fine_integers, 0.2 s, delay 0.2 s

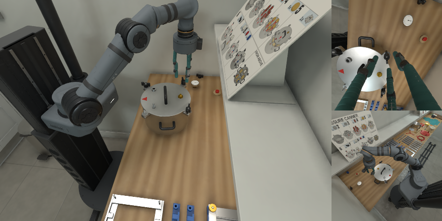R 440 325 197, -1 2 -100, 34 94 1, 55. Base. Camera 626 -389 712, -26 65 -72, 94 34 -4
43988,32473,19736,-5368,-30865,-226,5465,0,0,0

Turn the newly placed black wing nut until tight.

43883,32359,19684,-5619,-30919,29,5467,6,-2,-2
